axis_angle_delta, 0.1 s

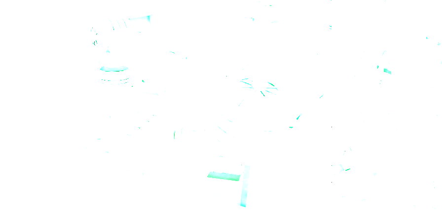R 431 -89 179, 0 0 -100, 0 -100 0, 128. L 276 554 64, 0 0 -100, 88 -47 0, 25. Base. Camera -231 837 403, 73 -58 -36, -62 -79 1

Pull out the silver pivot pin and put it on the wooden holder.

left position: 0.1 -0.1 1.3
base: 0.0 0.0 0.0
